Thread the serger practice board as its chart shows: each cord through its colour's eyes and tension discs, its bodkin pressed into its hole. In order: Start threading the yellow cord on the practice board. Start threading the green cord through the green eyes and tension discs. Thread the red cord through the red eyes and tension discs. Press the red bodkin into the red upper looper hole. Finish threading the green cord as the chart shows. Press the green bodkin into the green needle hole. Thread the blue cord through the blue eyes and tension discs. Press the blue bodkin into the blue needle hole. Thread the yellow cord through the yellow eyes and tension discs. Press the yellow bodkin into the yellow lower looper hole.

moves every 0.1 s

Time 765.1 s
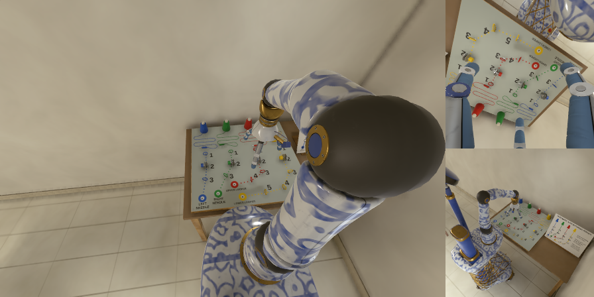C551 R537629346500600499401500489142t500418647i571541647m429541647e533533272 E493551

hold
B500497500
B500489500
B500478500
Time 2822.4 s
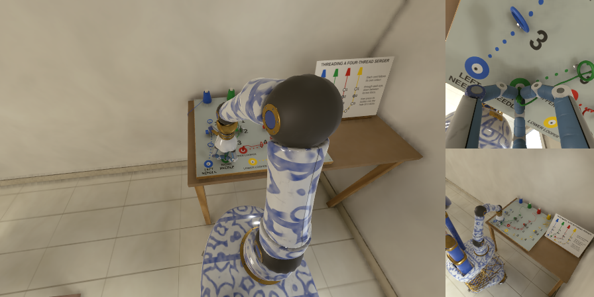C551 R504650352500600500597500526006t500488632i509505632m490505632e525537291 E494551

R501497499
hold
hold
R500498500
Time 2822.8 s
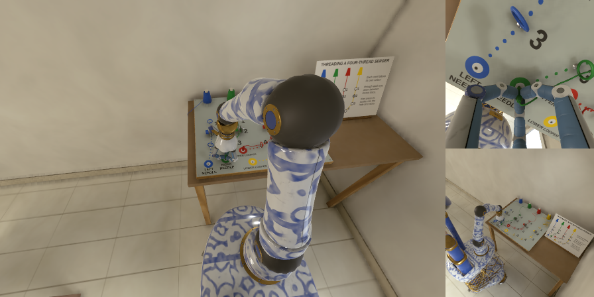C551 R504650352500600500597500526006t500488632i509505632m490505632e525537291 E494551

hold
hold
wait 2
R500497500
hold
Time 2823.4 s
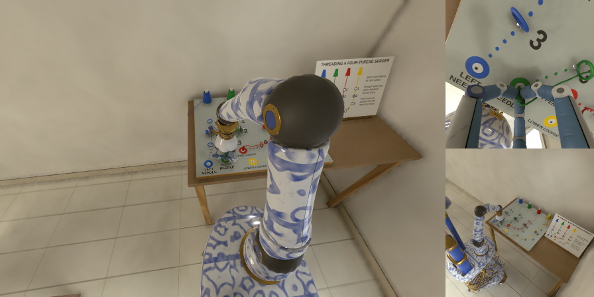C551 R504649352500600500597500526006t500488632i509505632m490505632e525537291 E494551

R500496500i488494490m510493492
hold
R500498499
hold
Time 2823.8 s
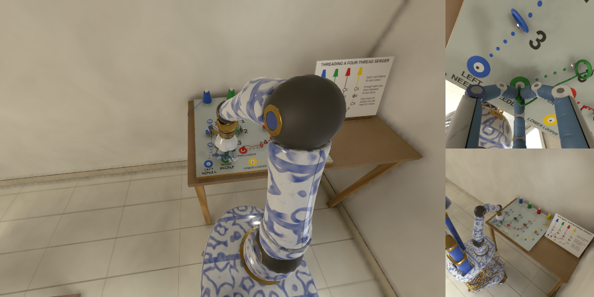C551 R504648352500600500597500526006t500488632i509505632m490505632e526537290 E494551

R500498500
R500498500
hold
R500499499
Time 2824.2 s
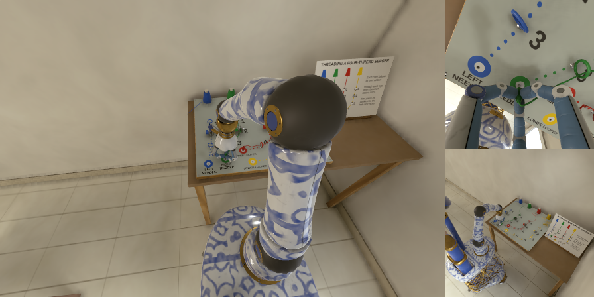C551 R504648352500600500597500526006t500488632i509505632m490505632e526537290 E494551

R500498500
hold
hold
hold
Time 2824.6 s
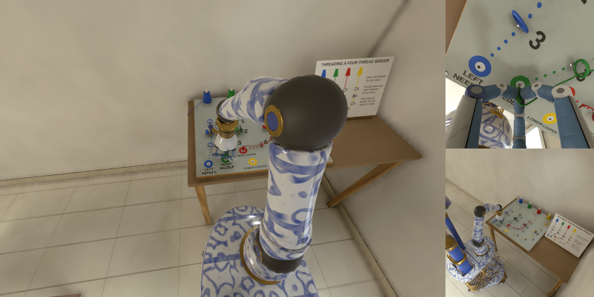C551 R504648352500600500597500526006t500488632i509505632m490505632e526537290 E494551

R500502500
R501505500
R501506499
R500506499i490493491m511494492
